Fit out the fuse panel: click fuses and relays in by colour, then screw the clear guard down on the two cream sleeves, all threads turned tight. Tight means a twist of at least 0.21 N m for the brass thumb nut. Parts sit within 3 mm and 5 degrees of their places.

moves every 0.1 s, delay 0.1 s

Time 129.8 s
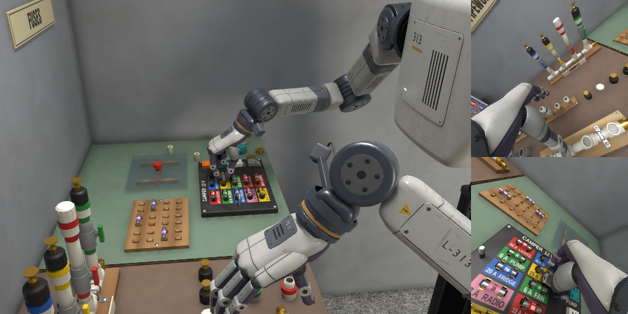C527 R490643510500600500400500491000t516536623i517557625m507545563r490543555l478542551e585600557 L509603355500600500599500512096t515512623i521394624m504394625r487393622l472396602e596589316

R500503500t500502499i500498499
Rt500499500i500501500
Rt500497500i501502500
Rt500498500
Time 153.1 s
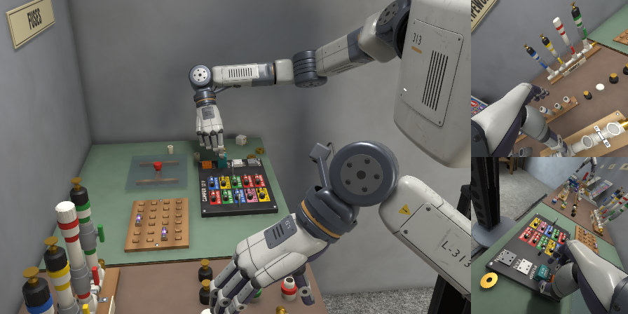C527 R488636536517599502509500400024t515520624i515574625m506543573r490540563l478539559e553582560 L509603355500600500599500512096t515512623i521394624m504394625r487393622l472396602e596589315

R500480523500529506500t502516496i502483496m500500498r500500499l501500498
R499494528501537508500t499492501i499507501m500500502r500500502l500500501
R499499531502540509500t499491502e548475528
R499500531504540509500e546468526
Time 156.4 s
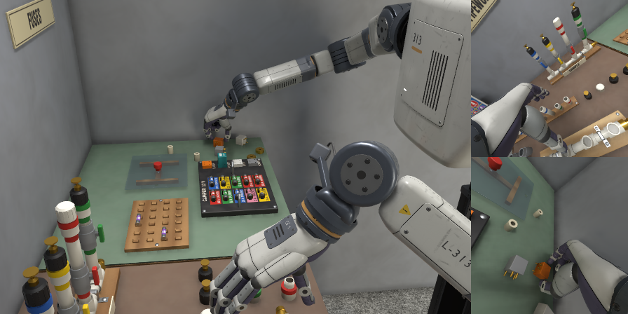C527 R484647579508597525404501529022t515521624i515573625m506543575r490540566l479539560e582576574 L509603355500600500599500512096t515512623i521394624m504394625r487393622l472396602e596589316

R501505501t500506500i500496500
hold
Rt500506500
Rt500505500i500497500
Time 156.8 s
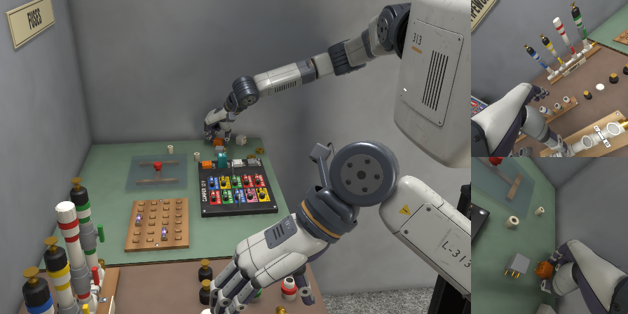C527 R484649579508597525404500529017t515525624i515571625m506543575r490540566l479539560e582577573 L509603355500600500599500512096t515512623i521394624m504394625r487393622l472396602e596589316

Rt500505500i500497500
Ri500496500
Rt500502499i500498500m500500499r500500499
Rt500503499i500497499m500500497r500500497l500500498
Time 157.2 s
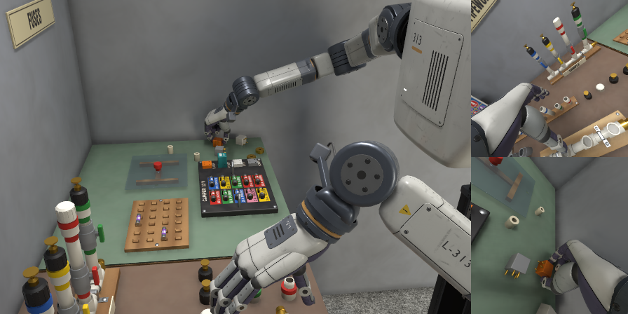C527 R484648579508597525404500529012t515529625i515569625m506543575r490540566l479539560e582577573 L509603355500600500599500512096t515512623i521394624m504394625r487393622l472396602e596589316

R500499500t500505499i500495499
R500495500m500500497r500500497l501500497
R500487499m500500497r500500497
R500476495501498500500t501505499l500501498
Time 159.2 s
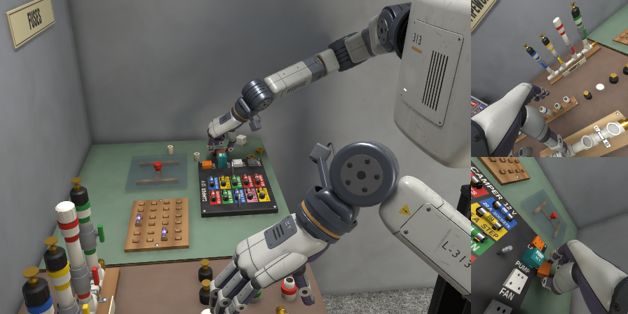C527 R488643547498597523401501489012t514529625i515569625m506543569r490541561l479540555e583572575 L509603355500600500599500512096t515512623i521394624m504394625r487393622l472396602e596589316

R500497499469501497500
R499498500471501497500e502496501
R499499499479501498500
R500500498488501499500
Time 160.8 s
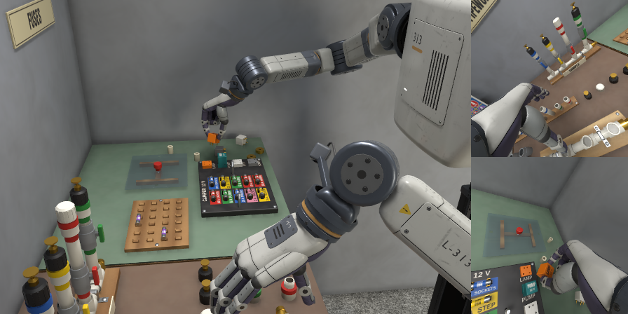C527 R483626541495600493419500559012t515529625i515568625m506543569r490541561l479540555e578580571 L509603355500600500599500512096t515512623i521394624m504394625r487393622l472396602e596589316

R488506489507538491500e446532456
R488516490506538490500e449528451
R490524490504536490500e455523451
R491530491503530491500e464515459
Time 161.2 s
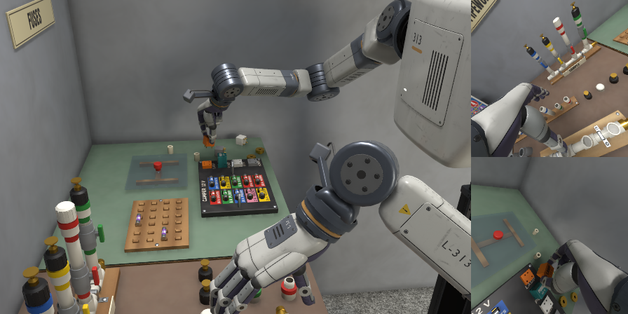C527 R479628537504600501458500591012t515529625i515568625m506543569r490541561l479540555e559593555 L509603355500600500599500512096t515512623i521394624m504394625r487393622l472396602e596589316

R494527493502522494500e472500478
R497517497501512497500e483494493
Re493494501
hold
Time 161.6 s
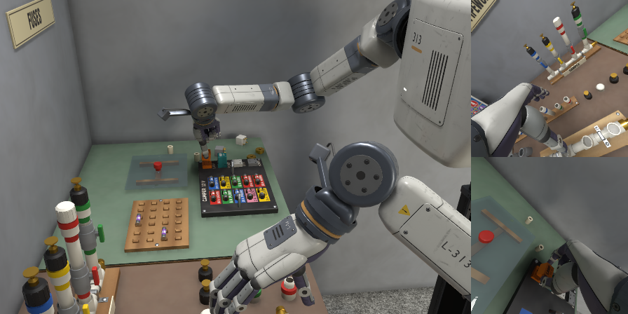C527 R476637535513599502489500599012t515529625i515568625m506543569r490541561l479540555e548595544 L509603355500600500599500512096t515512623i521394624m504394625r487393622l472396602e596589316

hold
R499500497501499495500e488484506
R498501497502498491500t501509497i501491498e479473508
R498501499502499492500t501515495i502485496m500501498r500501499l500500499
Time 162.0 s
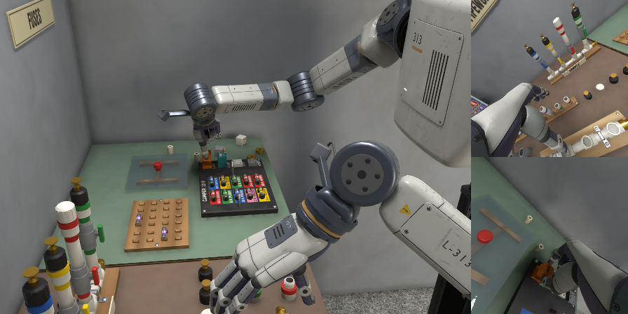C527 R476638534515599501488500599012t515529625i515568625m506543569r490541561l479540555e547593545 L509603355500600500599500512096t515512623i521394624m504394625r487393622l472396602e596589316

R499503500t501517495i502482495m500500497r500501497l500501498
R500504499m500500497
R499503500m500500497r500501497l500501498
R499502501l500500498
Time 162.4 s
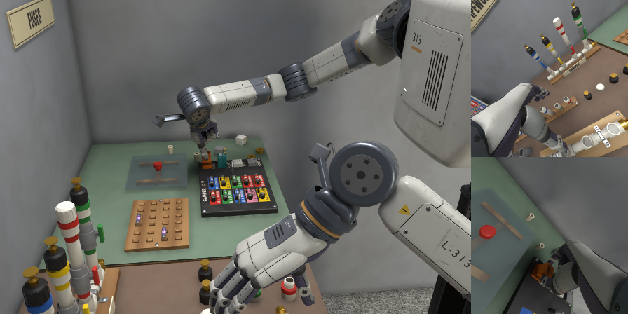C527 R476639534521598504488499599010t515530624i515567625m506544566r490542558l478541553e542588546 L509603355500600500599500512096t515512623i521394624m504394625r487393622l472396602e596589316

R501502502t502517495m500501498r500501498
R503502501
R504502500
R502502498
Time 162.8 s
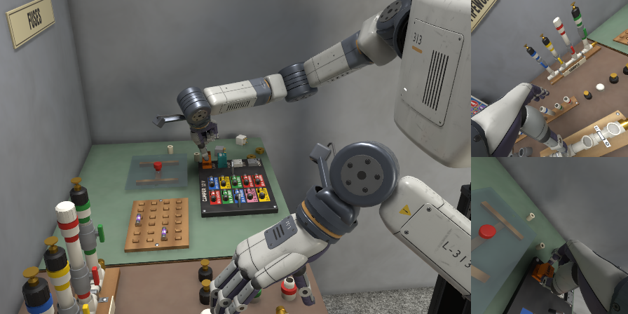C527 R476639534521598503488499599011t514530624i515567625m506545563r490543556l478541551e543588546 L509603355500600500599500512096t515512623i521394624m504394625r487393622l472396602e596589316

R499502497
R498503498
R498504500
R500505501
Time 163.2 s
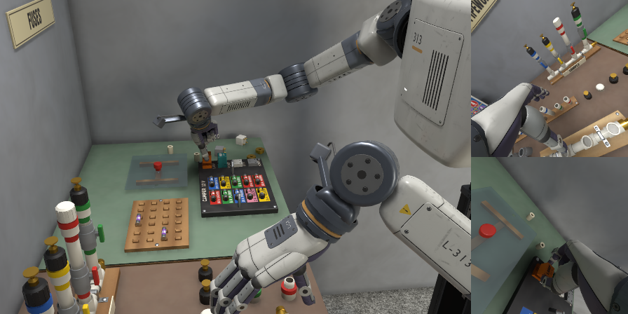C527 R476639534521598504488499599011t515530624i515568625m506545563r490543556l478541551e543588546 L509603355500600500599500512096t515512623i521394624m504394625r487393622l472396602e596589316

hold
R501505500
hold
hold
R501508500t503527490i505473490
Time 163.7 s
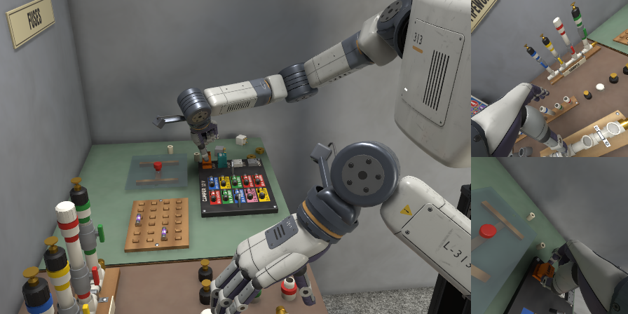C527 R476639534521598504488499599011t514530624i515567625m506545563r490543556l478541551e543588546 L509603355500600500599500512096t515512623i521394624m504394625r487393622l472396602e596589316

R501512500t506540480i508461480e500500500
R501515500t506541479i508460479
R501517500
R501517500t506541479i508460480
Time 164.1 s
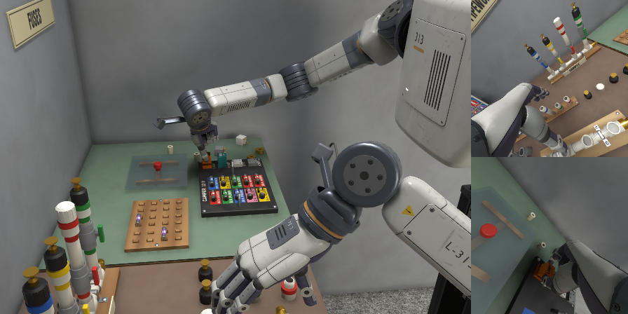C527 R476640534520598504488499599009t514532624i515568625m506545563r490543556l478541551e542588546 L510603354500600500599500512096t515512623i521394624m504394625r487393622l472396602e596589316

R501517501
hold
R501512502
R501506502
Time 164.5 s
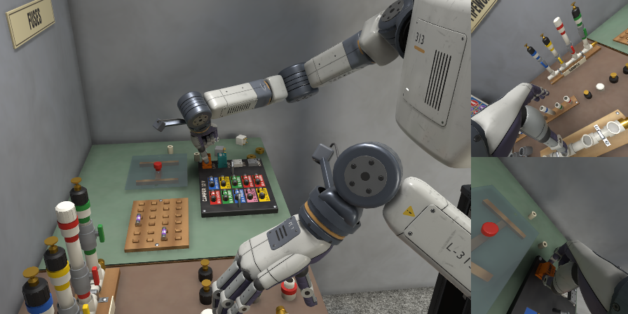C527 R476641534520598504488498599009t513533623i515569625m506545563r490543556l478541551e542588545 L510603354500600500599500512096t515512623i521394624m504394625r487393622l472396602e596589316

R501499502
R500498502
hold
hold
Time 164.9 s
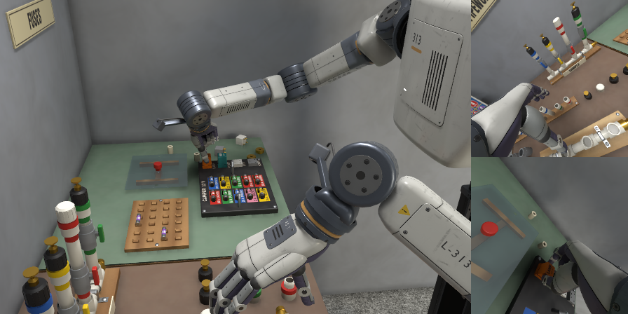C527 R476641534522598503488499599009t514532624i515568625m506545563r490543556l478541551e543588546 L509603355500600500599500512096t515512623i521394624m504394625r487393622l472396602e596589316

hold
R500499501
Rt503522492i504478493
Rt500499500i500499500
Rt500498500i500502500
Rt499497500i499505500
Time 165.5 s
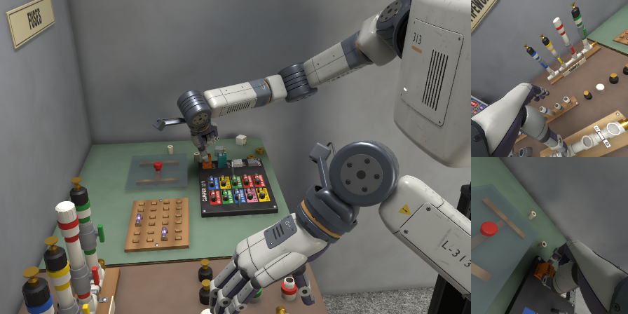C527 R476641534521598503488499599011t515531624i515568625m506545563r490543556l478541551e543588546 L509603355500600500599500512096t515512623i521394624m504394625r487393622l472396602e596589316

Rt500490500i500508500m500499503r500499502l500500501
Rt500489499i500508500m500500506r500500504l501499504
Rt500492500i500502500m500499507r500499503l500499503
Rt500497500i500497500m500500506r500498506l501498505
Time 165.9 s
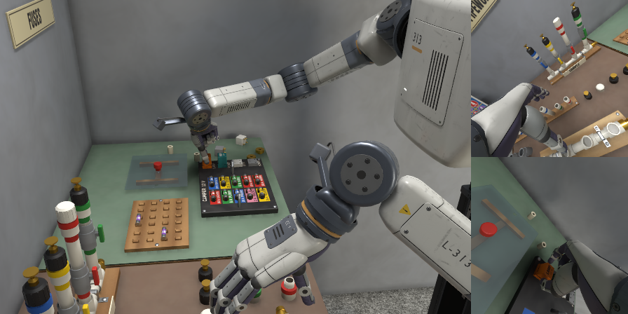C527 R476641534521598503488499599023t515522624i515576625m506544566r490542558l478541553e543588546 L509603355500600500599500512096t515512623i521394624m504394625r487393622l472396602e596589316

R500495500t500500501m500500505r500498505l500500503
R500485499r500499505e496489506
R504477508500503501500t501502500m500500502r500500503l501500503e497478517
R513475524500509503500t501513498i501489499m499500500r500500501l501499501e506472528
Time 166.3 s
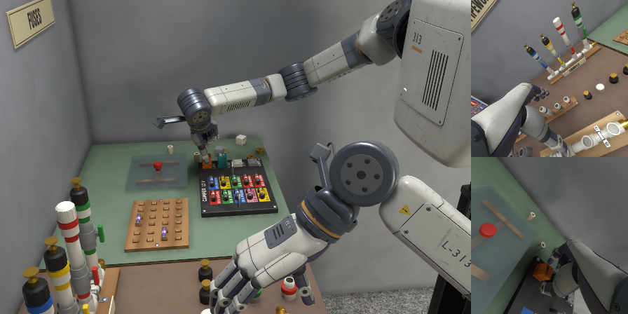C527 R476639534521598503488499599025t514519625i515574625m506544573r490540564l478540557e542587547 L509603355500600500599500512096t515512623i521394624m504394625r487393622l472396602e596589316

R523481543500516505500t500504500i500497501m500500501r500500501l501499502e519473536
R530487555500522506500t501514497i502487497m500500499r500500499l500499500e530477537
R534493562500524507500t500496501i500503501m500500501r500500501l500500501
R534496564501525508500
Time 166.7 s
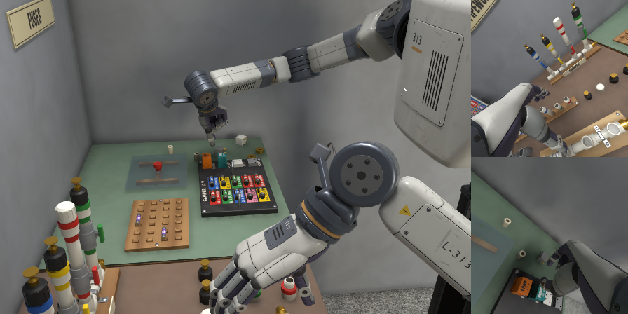C527 R483631547516599500505499600013t515527624i516567625m506544573r490540566l479539559e548577559 L509603355500600500599500512096t515512623i521394624m504394625r487393622l472396602e596589316

R534503564502525508500
R533511561502524507500i499502500
R530520554502521506500
R524525544503517505500
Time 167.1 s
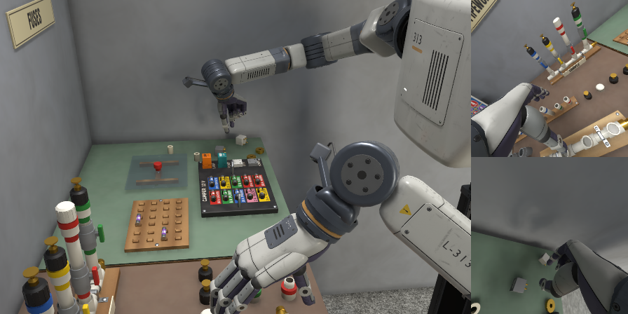C527 R495632571505600498537500593019t515523625i516570626m506544574r490540566l479539560e562570570 L509603355500600500599500512096t515512623i521394624m504394625r487393622l472396602e596589315

R515522529502512503500
R507512514
hold
hold
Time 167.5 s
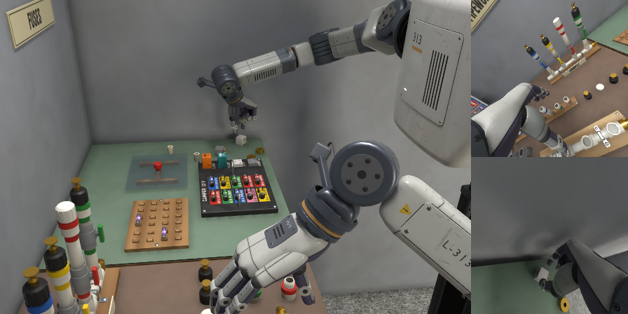C527 R502640584500600500553500585019t515523625i515570625m506544574r490540566l479539560e567569572 L509603355500600500599500512096t515512623i521394624m504394625r487393622l472396602e596589316

hold
R500505500500499500500
R500510499500498501500
R500515499
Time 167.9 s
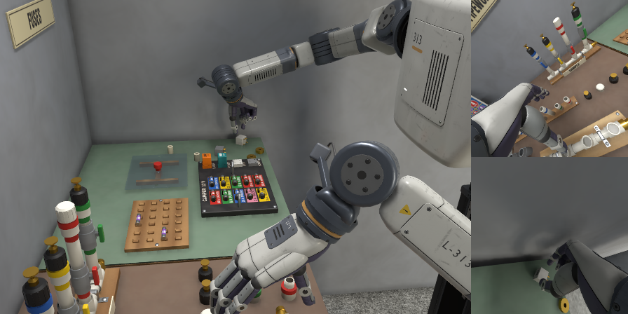C527 R502640584500600500553500585019t515523625i515570625m506544574r490540566l479539560e567569572 L509603355500600500599500512096t515512623i521394624m504394625r487393622l472396602e596589316

R500515499
R500514500
R500512500
R500509500
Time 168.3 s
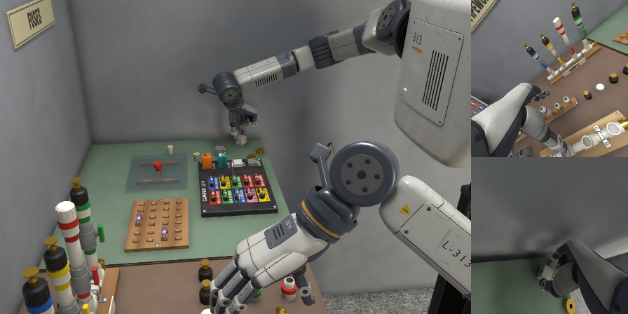C527 R502645584500600500551500586019t515523625i515570625m506544574r490540566l479539560e567571571 L509603355500600500599500512096t515512623i521394624m504394625r487393622l472396602e596589316

R500506500t500506500i500495500
hold
Rt500506500i500495500
Rt500502499i500498499
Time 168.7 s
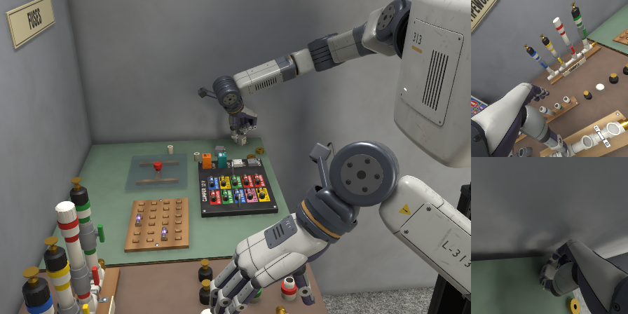C527 R502648584500600500551500586014t515526625i515567626m506544574r490540566l479539560e567573571 L509603355500600500599500512096t515512623i521394624m504394625r487393622l472396602e596589316

Rt500505499i500495499m500500498r500500498l500500499
Rm500500497r500500497l500500497
R500499500m500500497
R500495500i501495499m500500497r500500497
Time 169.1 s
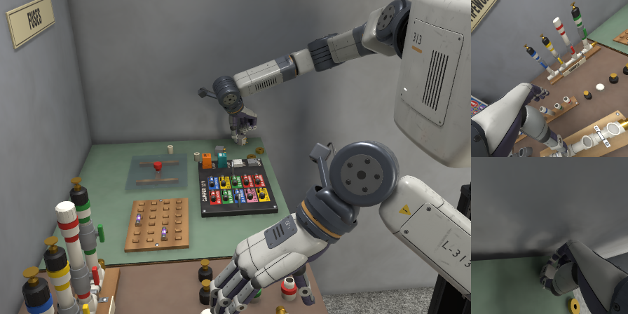C527 R502648584500600500551500586013t515527625i515567626m506544573r490540565l478539558e567573571 L509603355500600500599500512096t515512623i521394624m504394625r487393622l472396602e596589316

R500488500m500500497l501501498
R500475499e502484507
R498464495501499500500r500501498
R491462478501495502500
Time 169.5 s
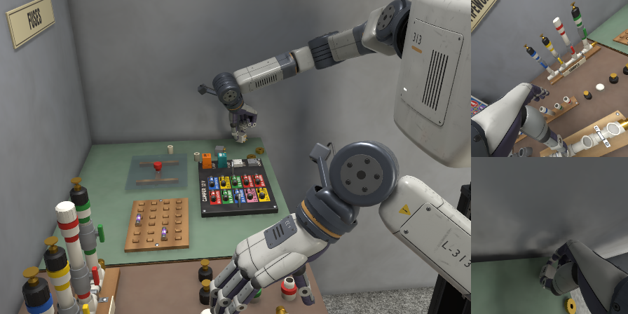C527 R502644584500600500551500586013t515527625i515566626m506544569r490540562l479540556e567570572 L509603355500600500599500512096t515512623i521394624m504394625r487393622l472396602e596589316

R484470459502491503500
R478483443502488505500
R476494438503486506500
R475500436502486506500
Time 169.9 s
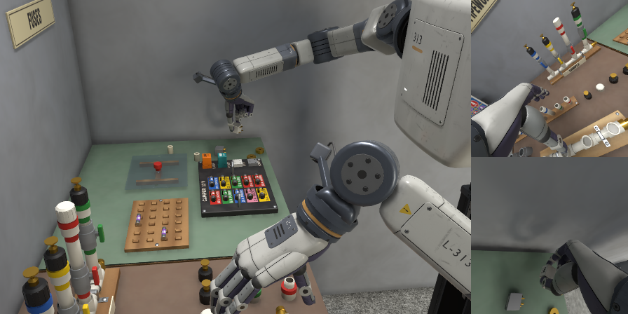C527 R497632571496600502543500590013t515527625i515566626m506544569r490541561l479540555e565569572 L509603355500600500599500512096t515512623i521394624m504394625r487393622l472396602e596589316

R475501435502486506500
R475501435502486506500e474522476
R475500435502485507500
R475500436501485507500
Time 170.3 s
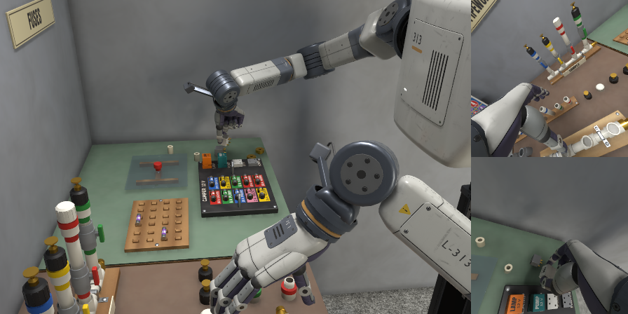C527 R487632546487599504525500597013t515527625i515566626m506544569r490541561l479540555e556578564 L509603355500600500599500512096t515512623i521394624m504394625r487393622l472396602e596589316

R476501436501486507500
R476501436500486507500
R475502436500486507500e474514466
R475506438500486507500e476512466
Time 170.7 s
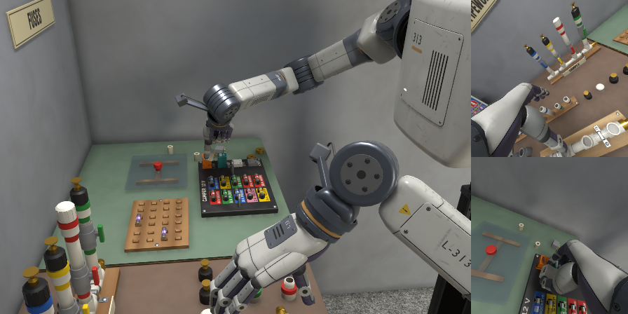C527 R478632522477597502506500600013t515527625i515566626m506544569r490541561l479540555e547586552 L509603355500600500599500512096t515512623i521394624m504394625r487393622l472396602e596589316

R477513443500487507500e480512467
R485527460500491505500e490514474
R493537479499495502500
R499531495
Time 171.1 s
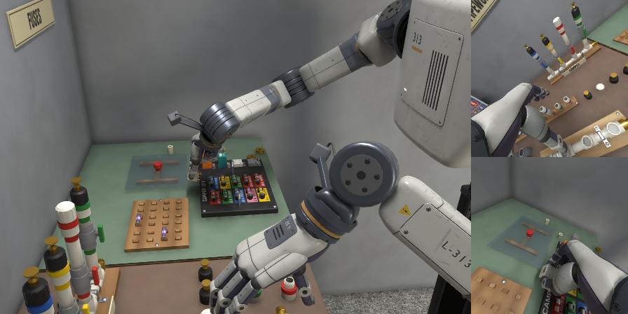C527 R469636500470595498490499599013t515527625i515566626m506544569r490541561l479540555e539591539 L509603355500600500599500512096t515512623i521394624m504394625r487393622l472396602e596589316

R503516500
R505502501500500501500
R508498501500500499500
R507495501501500490500
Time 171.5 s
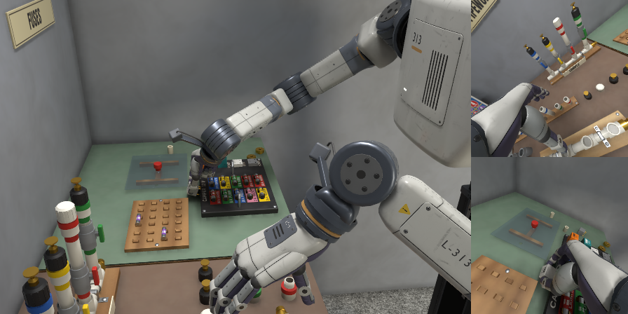C527 R470644499469595497488500599013t515527625i515566626m506544569r490541561l479540555e540593538 L509603355500600500599500512096t515512623i521394624m504394625r487393622l472396602e596589316

R506493501502500480500
R504493500503500471500e475487482
R505496499504500466500e464470482
R504497500504500467500e459459483
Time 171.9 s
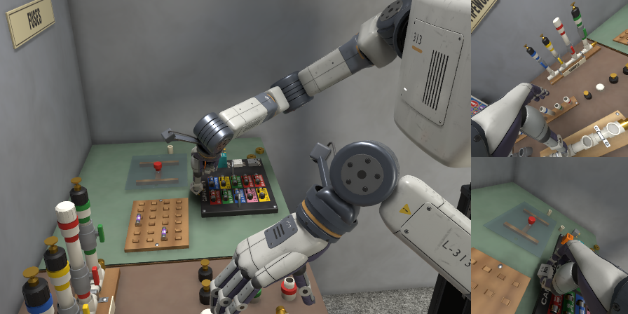C527 R473643499490599499488500599013t515527625i515566626m506544569r490541561l479540555e536591535 L509603355500600500599500512096t515512623i521394624m504394625r487393622l472396602e596589316

R502498501503500473500e465461484
R502499502501501483500
R501499501500500492500
R501495500500500498500e496492500
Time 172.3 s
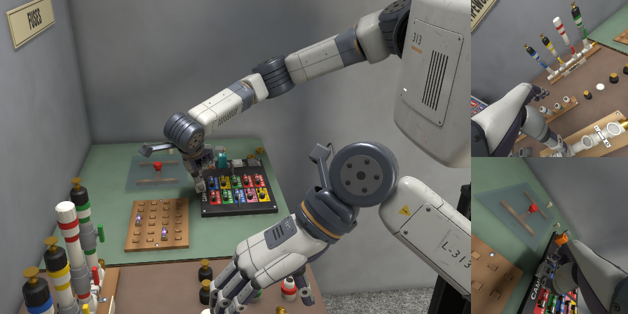C527 R475642499526597503488500599013t515527625i515566626m506544569r490541561l479540555e524578529 L509603355500600500599500512096t515512623i521394624m504394625r487393622l472396602e596589316

R501490500500498500500e495486505
R503484503500491502500e498480516
R506480508499481502500t501505499i500496499e505480527
R509475512499471503500e512479537
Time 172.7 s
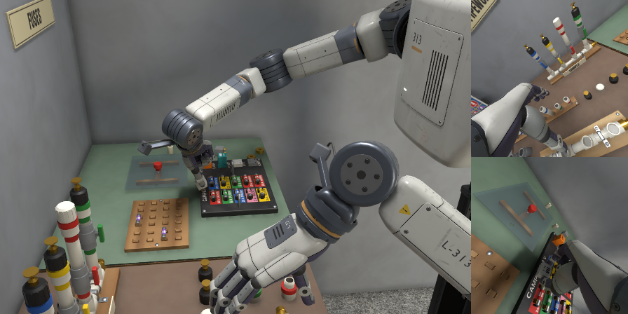C527 R476639499527596504485500599013t515527625i515566626m506544569r490541561l479540555e523574531 L509603355500600500599500512096t515512623i521394624m504394625r487393622l472396602e596589316

R511473514498465504500e519478544
R512475515498462505500e524476547
R512480516497461504500e530476548
R511487516496461503500e535479545
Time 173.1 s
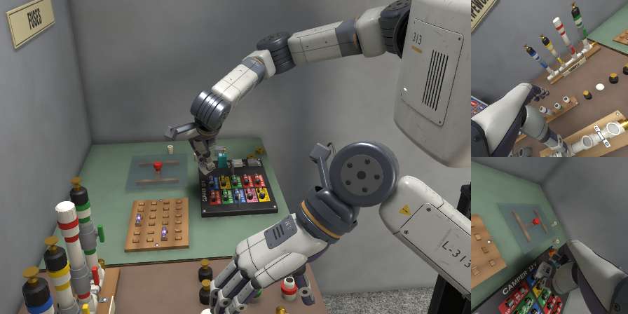C527 R479629505518598512445500584013t515527625i515566626m506544569r490541561l479540555e529566546 L509603355500600500599500512096t515512623i521394624m504394625r487393622l472396602e596589316

R511493516496461503500e540480544
R511497516495462503500
R512499516495462502500
R512499517495461501500
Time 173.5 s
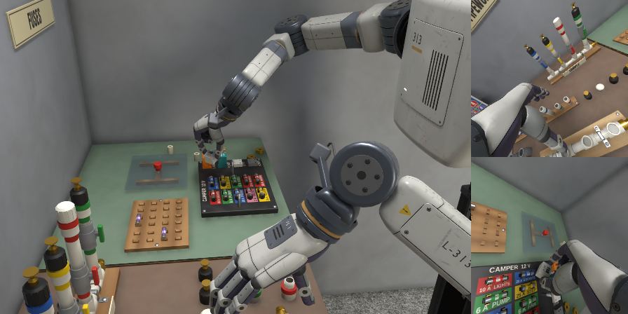C527 R483626511507599514411500546013t515527625i515566625m506544569r490541561l479540555e543558563 L509603355500600500599500512096t515512623i521394624m504394625r487393622l472396602e596589316

R511500517495461501500
R511501518494461500500
R511501517494462499500
R509500517494464499500
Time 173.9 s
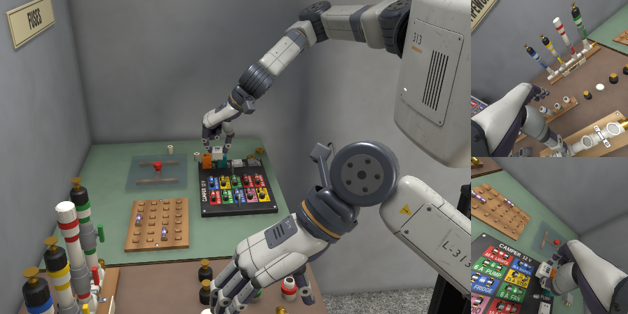C527 R487626517500600510400501497013t515527625i515566625m506544569r490541561l479540555e561551575 L509603355500600500599500512096t515512623i521394624m504394625r487393622l472396602e596589315

R507500515495468499500
R506500514495470499500
R506500513496472498500
R506499513497473498500
